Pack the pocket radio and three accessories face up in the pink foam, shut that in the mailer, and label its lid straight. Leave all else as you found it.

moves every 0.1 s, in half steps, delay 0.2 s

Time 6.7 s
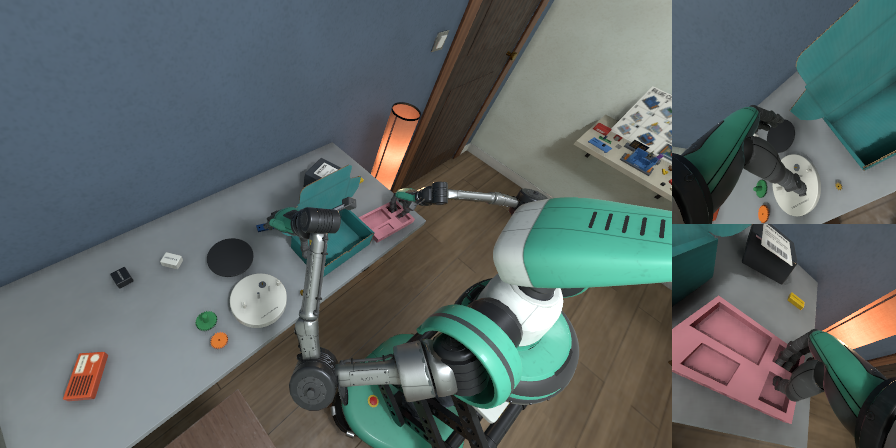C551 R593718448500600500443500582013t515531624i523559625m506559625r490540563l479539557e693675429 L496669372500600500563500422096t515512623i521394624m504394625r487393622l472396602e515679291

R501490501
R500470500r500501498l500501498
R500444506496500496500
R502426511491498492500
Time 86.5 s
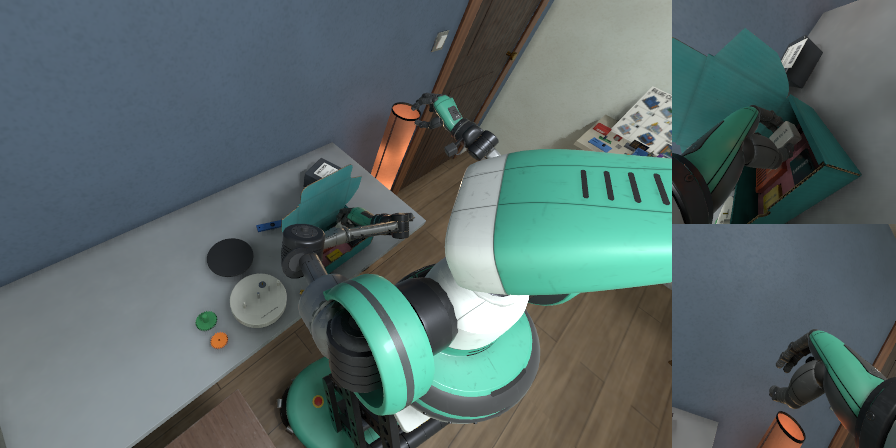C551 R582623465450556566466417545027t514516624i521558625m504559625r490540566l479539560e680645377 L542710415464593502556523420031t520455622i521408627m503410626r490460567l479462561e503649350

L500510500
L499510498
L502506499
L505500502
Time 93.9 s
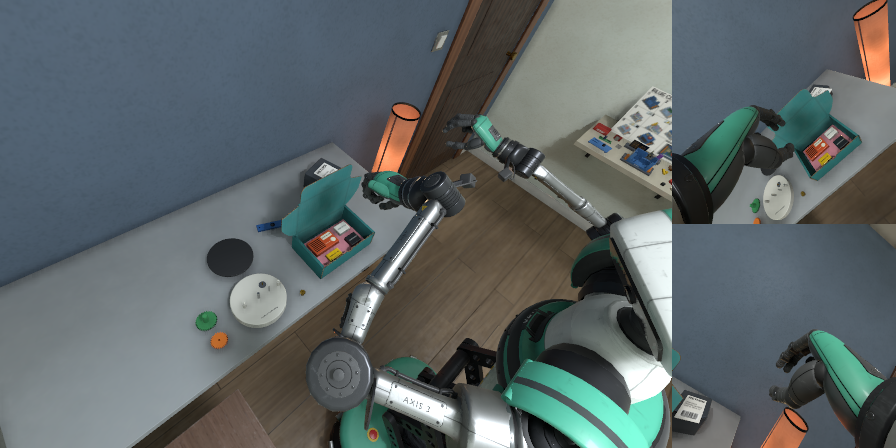C551 R602623442435556552457417535027t514516624i521558625m504559625r490540566l479539560e717645380 L546634375492599514548516414038t520456622i521403625m504403625r490460567l479462561e519624281

hold
hold
hold
hold
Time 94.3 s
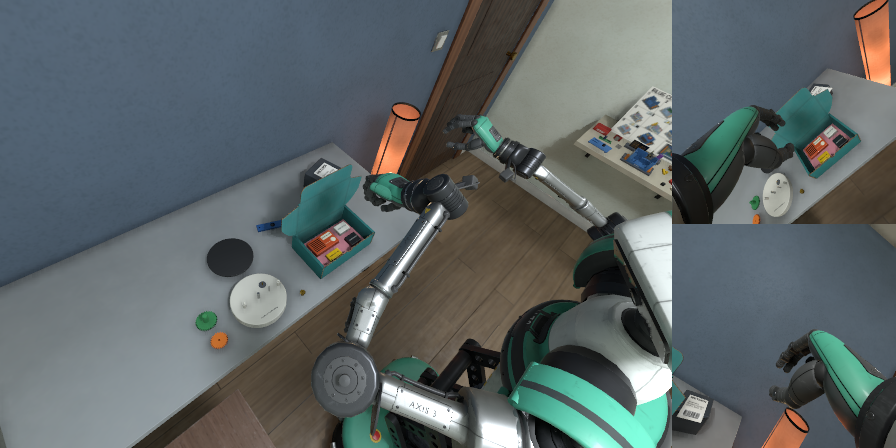C551 R601623442435556551456417535027t514516624i521558625m504559625r490540566l479539560e718645380 L546634375492599514549516414038t520456622i521403625m504403625r490460567l479462561e521624280

hold
hold
hold
R498502500 L498502500
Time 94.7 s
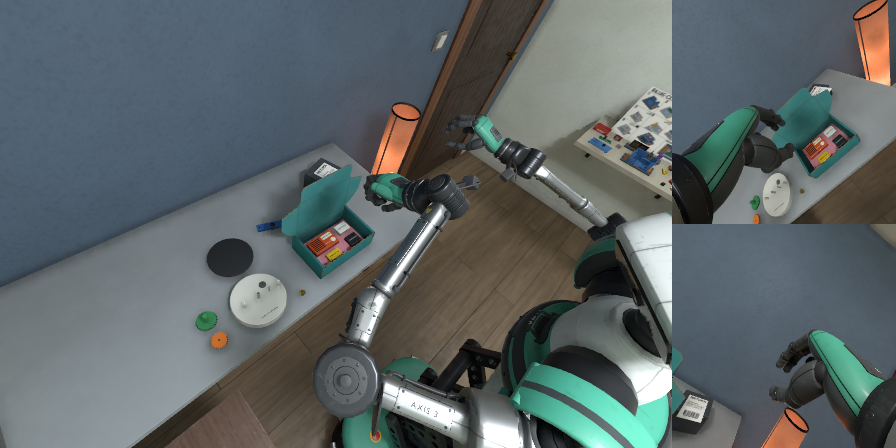C551 R602623442435556552456417535027t514516624i521558625m504559625r490540566l479539560e718645380 L547634375492599514549516414038t520456622i521403625m504403625r490460567l479462561e521624280

R500512500e500510502 L500512500e502530508
R502526500e502522502 L502526500e505558513
R500542500e502536502 L500542500e504572518
R498548502e500544502 L498548502e504574516
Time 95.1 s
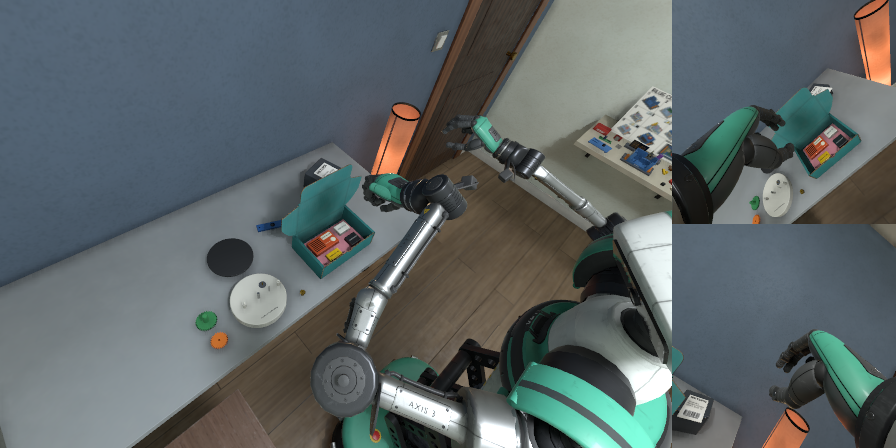C551 R601624442435556552456417535027t514516624i521558625m504559625r490540566l479539560e718646380 L546635375492599514549516414038t520456622i521403625m504403625r490460567l479462561e521626280

R498556502e500550500 L498556502e503578514
R498546500e498546500 L500546500e501568514
R500542498e498544502 L500542500500500500500e501560514
R502540500e498544502 L500542500e499560515
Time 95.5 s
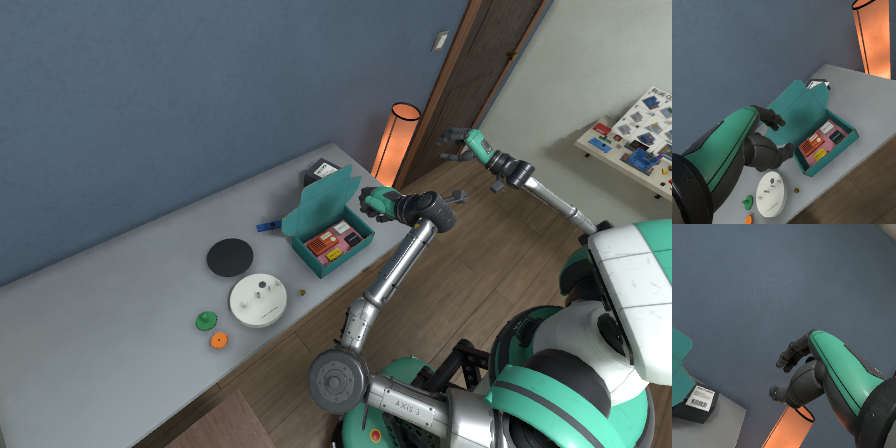C551 R601634442435556552456417535027t514516624i521558625m504559625r490540566l479539560e718656380 L546645375492599514549516414038t520456622i521403625m504403625r490460567l479462561e522643283

R500544500498500498500e498546502 L500542500e499562515
R498540500e498544502 L500540500e500558516
R500538500500500500500e498544502 L500538500e500556516
R500538500e500546500 L500540498e500560516
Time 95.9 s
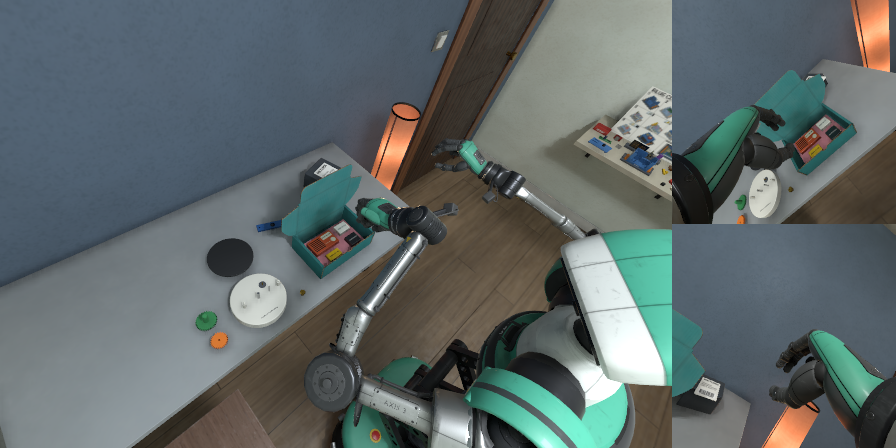C551 R601645442435557551456418536027t514516624i521558625m504559625r490540566l479539560e718666380 L546656375492599514549516414038t520456622i521403625m504403625r490460567l479462561e521656286

R500540498e498548500 L502540498e500562518
R502534498e498546502 L502534500e501560522
R502522498e499540504 L502524500e502554528
R502508500502500502500e499524504 Le505536521
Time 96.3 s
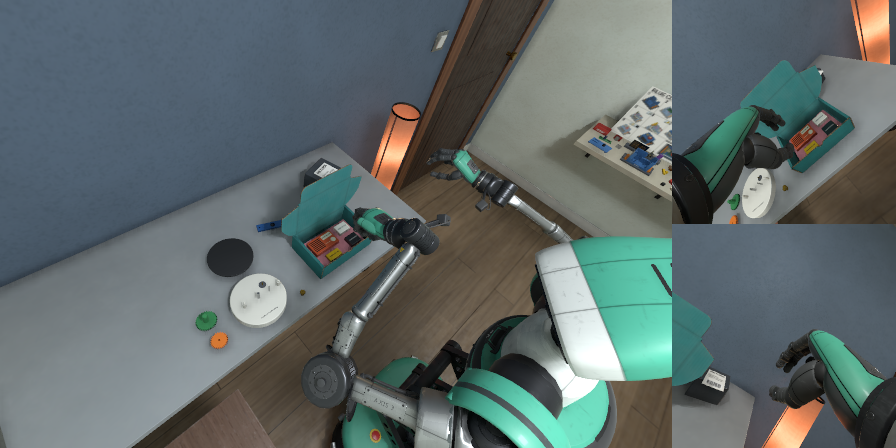C551 R601654442435557551456418536027t514516624i521558625m504559625r490540566l479539560e718676381 L546665375492599514549516414038t520456622i521403625m504403625r490460567l479462561e521669290

R502498498e500508500 L502498498
Re500500498
hold
hold
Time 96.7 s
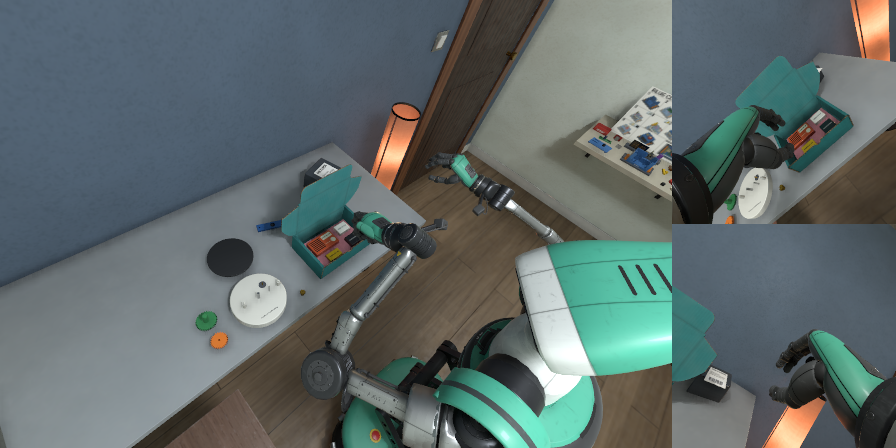C551 R601656442435556552456417535027t514516624i521558625m504559625r490540566l479539560e718681381 L547668375492599514549516414038t520456622i521403625m504403625r490460567l479462561e522677294

L498504500500500500500
R498502500498500500500
R495500497495498503500
R490498490488494509500
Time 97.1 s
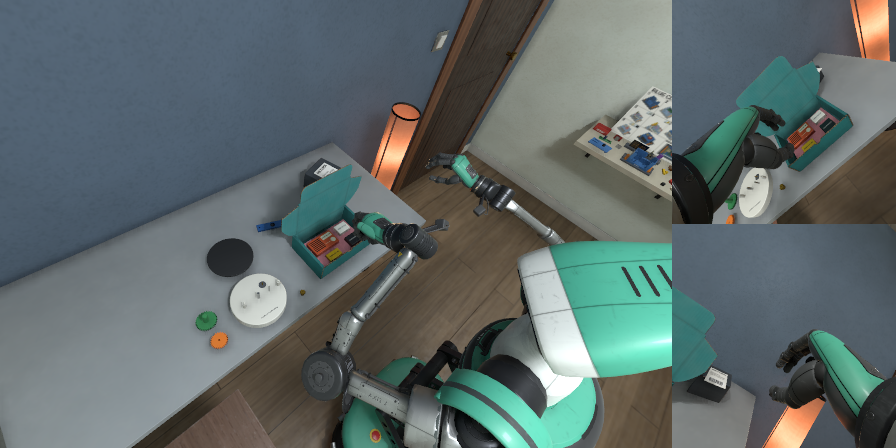C551 R601656442435556552456417535027t514516624i521558625m504559625r490540566l479539560e718681381 L547668375492599514549516414038t520456622i521403625m504403625r490460567l479462561e522677294

R484498483479488517500
R476496477470484523500
R471490472462480529500
R467484464451478536500e488508509
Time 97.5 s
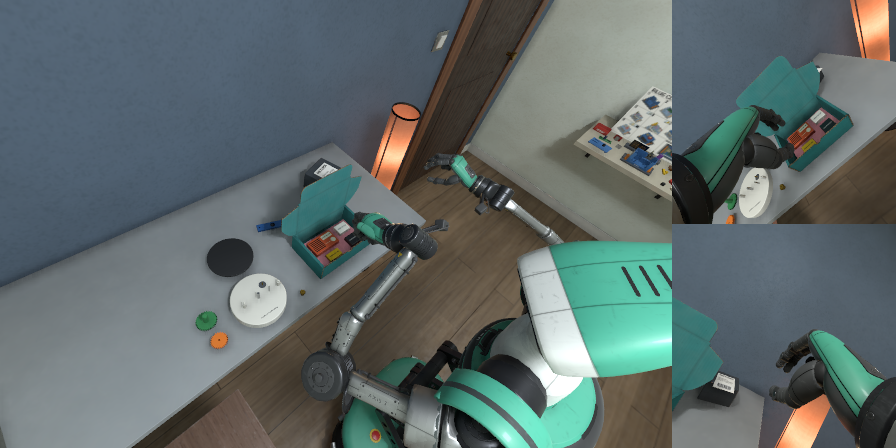C551 R599656439429555543460418540027t514516624i521558625m504559625r490540566l479539560e717682382 L547668375492599514549516414038t520456622i521403625m504403625r490460567l479462561e522677294

R464478459442474542500e486508509
R463470457435468546500e482508512 L500500500
R465460457427464550500e480508513
R470452458418462554500e477508516
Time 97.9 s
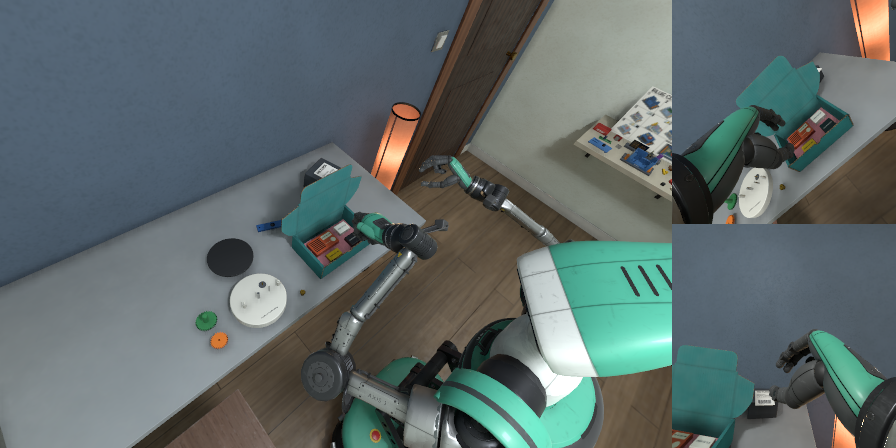C551 R591652431411544512473427563027t514516624i521558625m504559625r490540566l479539560e714684384 L547668375492599514549516414038t520456622i521403625m504403625r490460567l479462561e522677294

R475444463410458555500
R481438470404452555500e471506519
R487432480398450554500e472498521
R492434494391446554500e470498521
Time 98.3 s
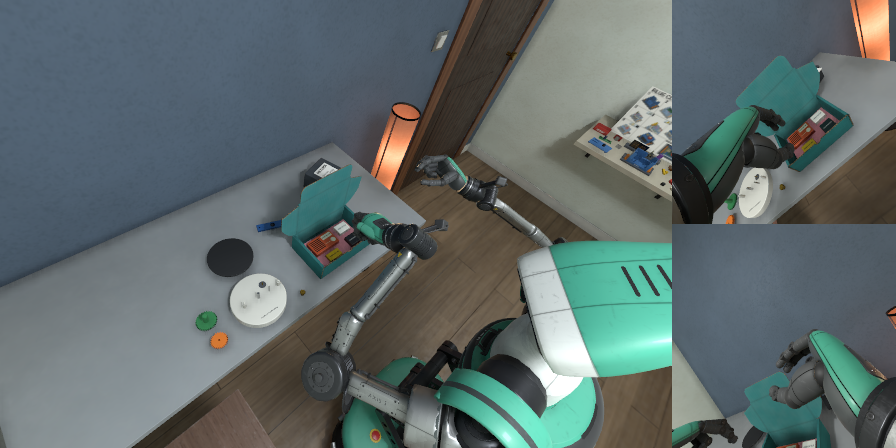C551 R584640420405499469472464589027t514516624i521558625m504559625r490540566l479539560e709686387 L547668375492599514549516414038t520456622i521403625m504403625r490460567l479462561e522677294

R493440506387442555500e467500524
R493448522385440551500e465496525
R489460533382438550500e465492525
R485474542380438548500e463488525
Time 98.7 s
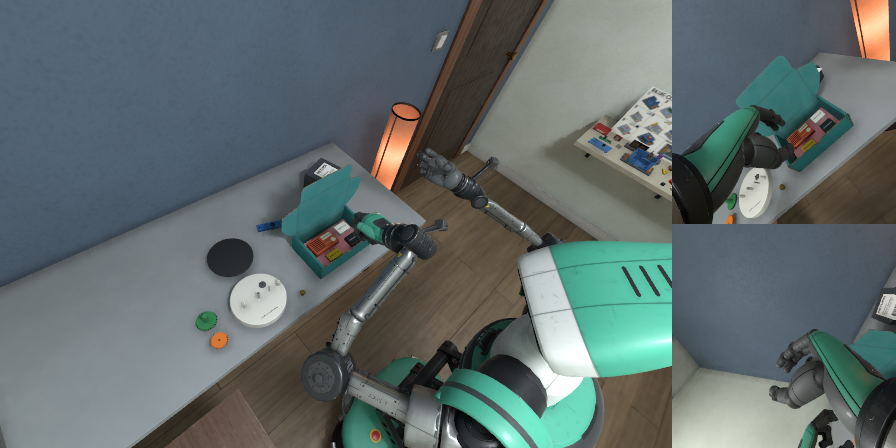C551 R583623418435433464439518577027t514516624i521558625m504559625r490540566l479539560e702686392 L547668375492599514549516414038t520456622i521403625m504403625r490460567l479462561e522677294

R478490548379438546500e463486525
R468506550379438546500e463482525
R460520548381442546500e462478523
R455534543385446543500e464474523
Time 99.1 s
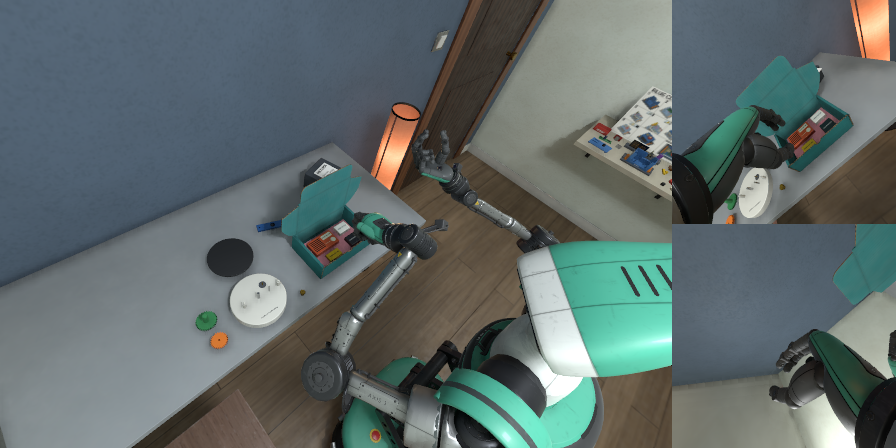C551 R581616429473406520405530512027t514516624i521558625m504559625r490540566l479539560e693684397 L547668375492599514549516414038t520456622i521403625m504403625r490460567l479462561e522677294

R451544536386450540500e468472522
R449554528390456538500e470472519
R449558520394464537500e471468519
R453560511399470533500e473466516
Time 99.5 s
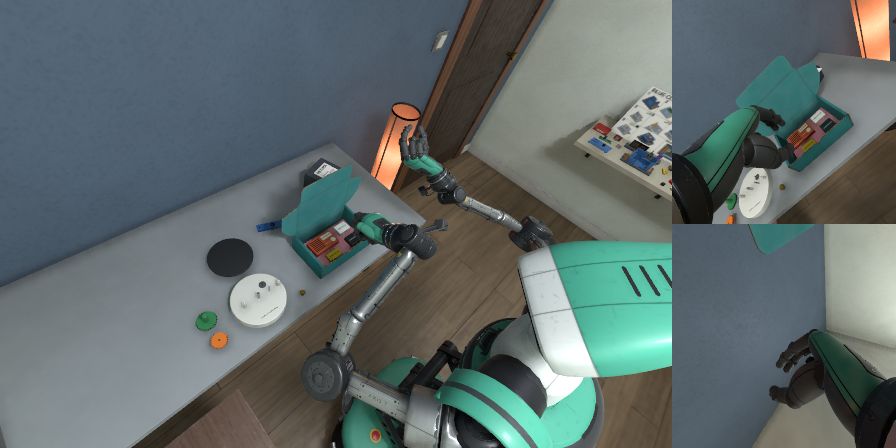C551 R571624441477445581409483463027t514516624i521558625m504559625r490540566l479539560e685679402 L547668375492599514549516414038t520456622i521403625m504403625r490460567l479462561e522677294

R458560505405478532500e477466516
R463558500410486529500e476466514
R469556499418492525500e478468511
R477552497425496523500e481470508
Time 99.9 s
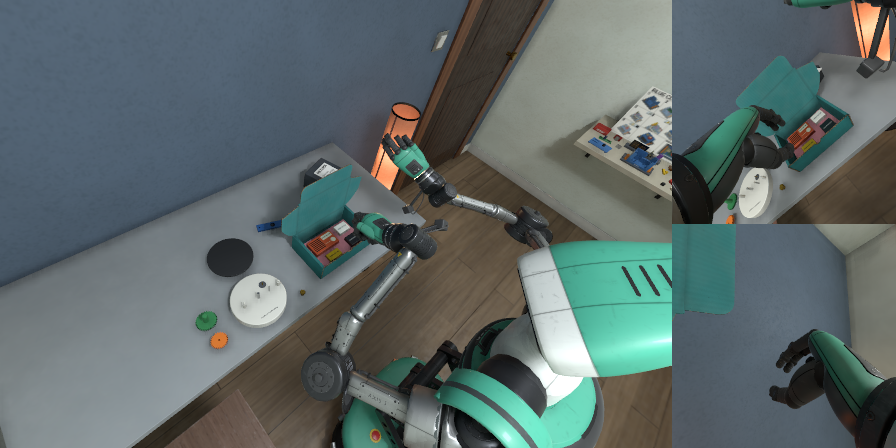C551 R560640444463507593428435476027t514516624i521558625m504559625r490540566l479539560e679672406 L547668375492599514549516414038t520456622i521403625m504403625r490460567l479462561e522677294

R482548494433500521500e485472507
R487542495442504517500e483474506
R491534496450508514500e487474505
R495528495458508512500e491476504
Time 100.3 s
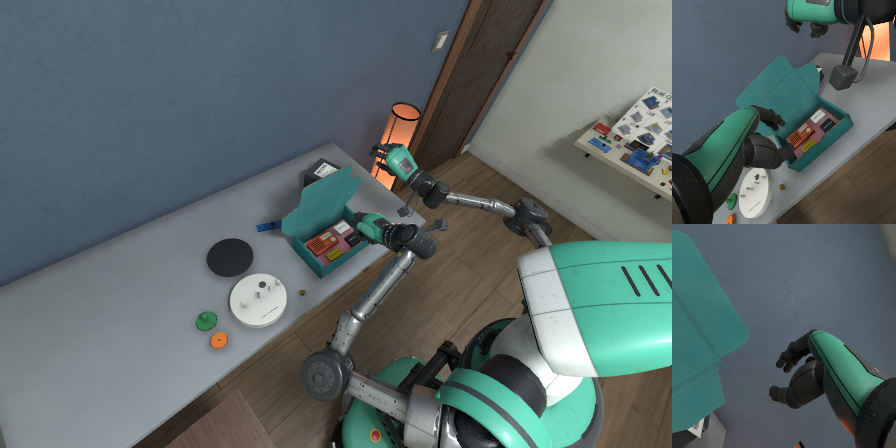C551 R554653443454548575442420516027t514516624i521558625m504559625r490540566l479539560e675666408 L547668375492599514549516414038t520456622i521403625m504403625r490460567l479462561e522677294

R499524496467508510500e495480503
R500518498475508506500e492490502
R500512498482506504500e494492501
R500506498490502502500
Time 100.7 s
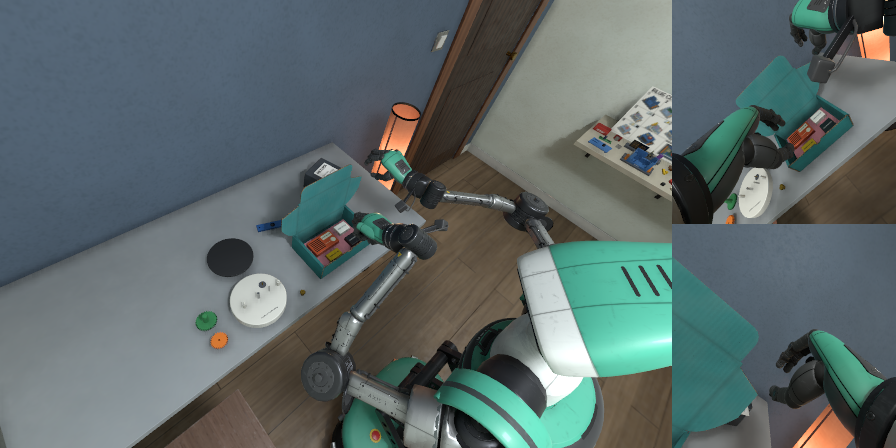C551 R552661442452566559451425545027t514516624i521558625m504559625r490540566l479539560e672661409 L547668375492599514549516414038t520456622i521403625m504403625r490460567l479462561e522677294

hold
hold
hold
R489474498490508492500t501510500i503509500m502509500 L481506506503502485500t495518502i503505500m502506500r500499499l500499499
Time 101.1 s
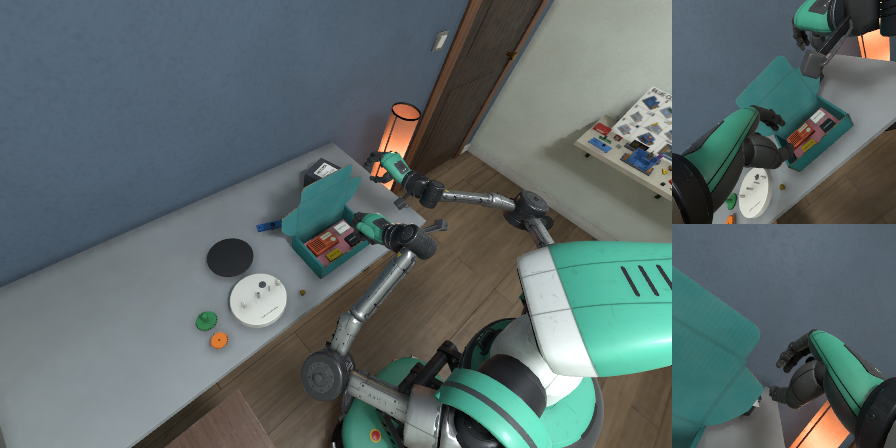C551 R552663441452570554454428552027t514516624i521558625m504559625r490540566l479539560e672660409 L547668375492599514549516414038t520456622i521403625m504403625r490460567l479462561e522677294

R477450497480514484500 L460516513505504470500i503511500m502511500
R465438490477510479500 L446536514506504466500i502511500m502512500
R459440483474504477500 L445558513508502465500i500511500m501512500
R454444480475500479500e425444486 L450578514506502466500i500512500m500512500
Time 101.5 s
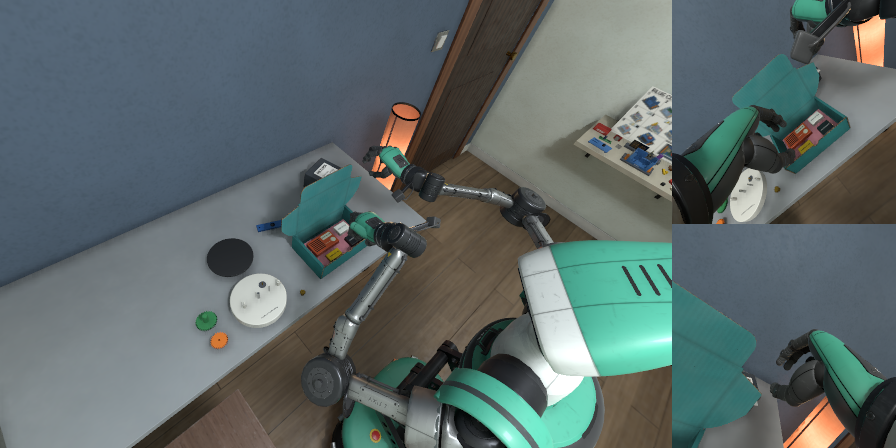C551 R551659442457574552454433558027t515520624i522563625m505563625r490540566l479539560e665656409 L545669376500599515549513414043t518464624i523406626m505406625r490460566l479461560e522680291

R454456478475494479500 L454588515507502470500i500512500m500512500
R454474478475492479500 L462588513506500474500i500512500m500512500
R455492482475492479500 L471580509505500478500t500498500i500501500m500501500
R460504487477496481500 L481554506503500485500t501488497i499504499m500503499r500500498l500500498
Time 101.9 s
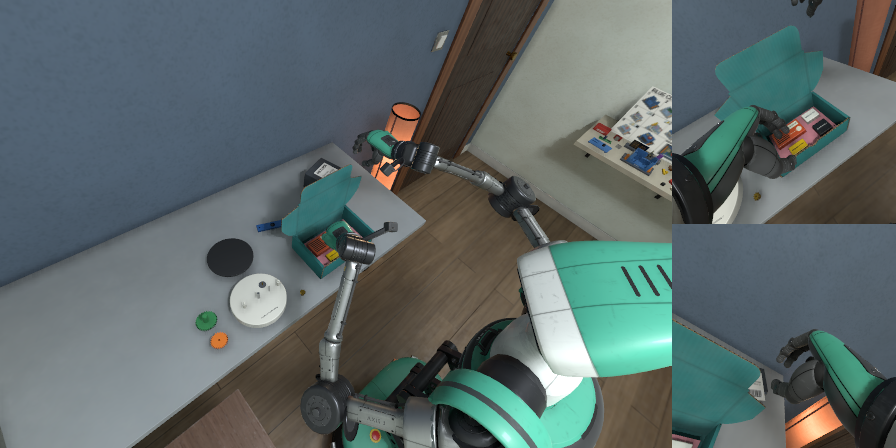C551 R542648437471588537445453570027t515526624i524567625m506568625r490540566l479539560e649645407 L534683379525595519549505413037t515474624i524421626m506422625r490460566l479461560e524691280

R469510489480498484500 L490528502502500491500t500501500i500504500m500504500r500500501l501500500
R480508492487498489500 L498512500t501494498i500507499m500506499r500500499l500500499
R491502496495498495500 Lt499507501i501500500m500501500r500500501l500500501
R498500498498500498500 Li500501500m500501500
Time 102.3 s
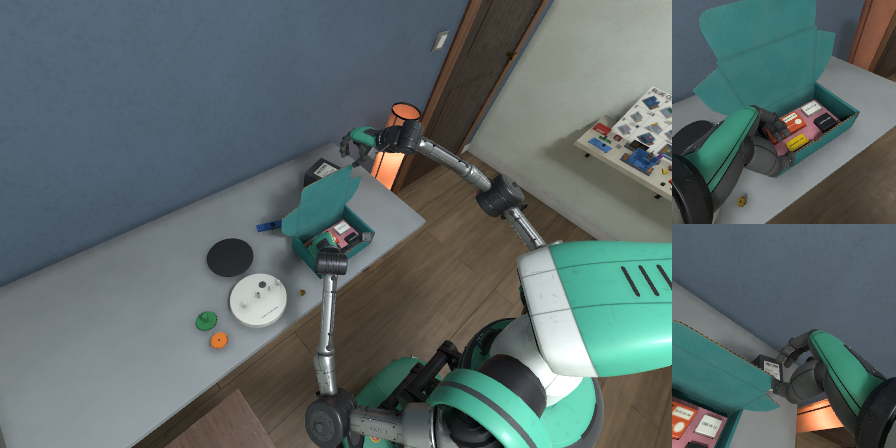C551 R533648432486598516436479574027t515526624i524567625m506568625r490540566l479539560e634640400 L529697381539589522549500413022t516467623i523430625m506430625r490460565l479461559e527697275

R500500500 Lm500500501
hold
hold
hold
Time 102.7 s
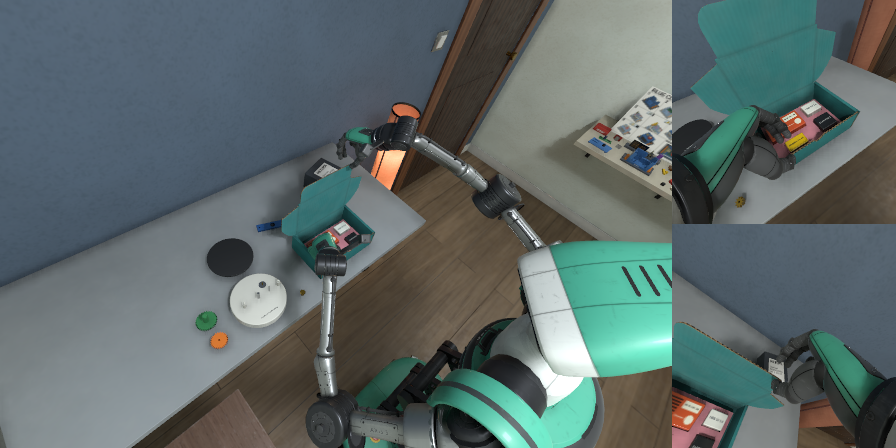C551 R532648432489598513435483574027t515526624i524567625m506568625r490540566l479539560e631639398 L529698381539589522549500413026t515473624i524433625m506432625r490460566l478461560e527697275

hold
hold
hold
R500500502 L502500500
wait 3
R503518497 L505514503
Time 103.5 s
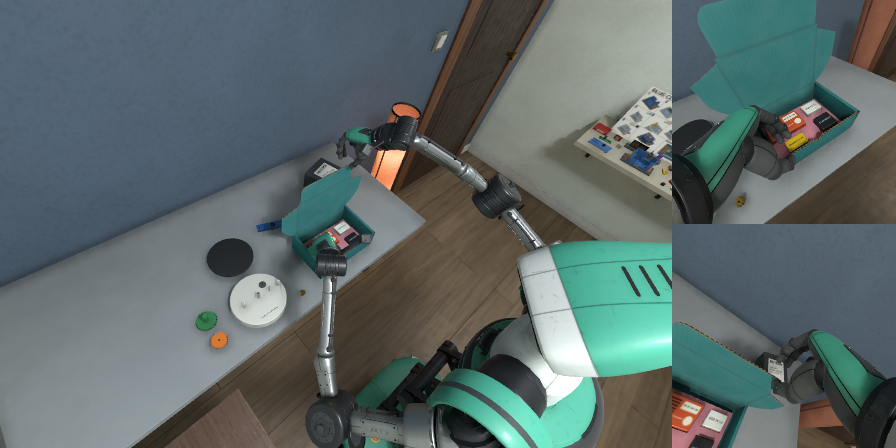C551 R532648432489598513435483574027t515526624i524567625m506568625r490540566l479539560e631639398 L529698381539589522549500413026t515474624i524433625m506433626r490460566l478461560e527698275

R505536497 L510530506
R506542499 L512536506
R502538500 L508534506
R500522500 L507532505
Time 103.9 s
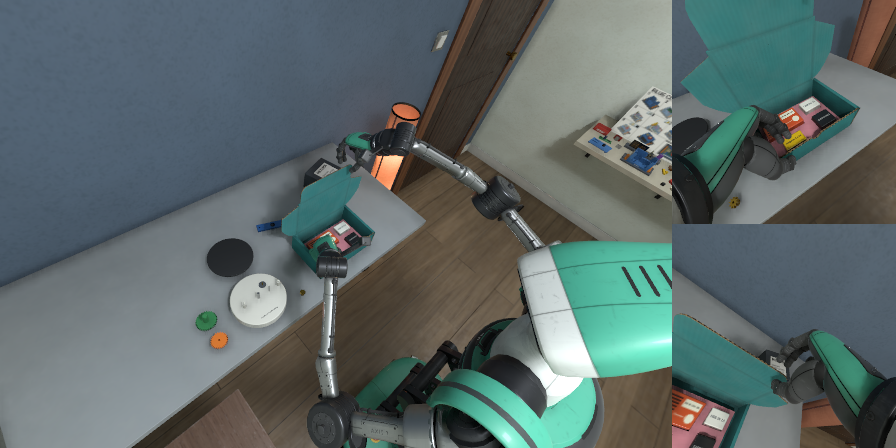C551 R532654432489598513435482574027t515526624i524567625m506568625r490540566l479539560e633642400 L530702382539589522549500413026t515474624i524433625m506433626r490460566l478461560e528699275

L505530503
L502518502
hold
hold
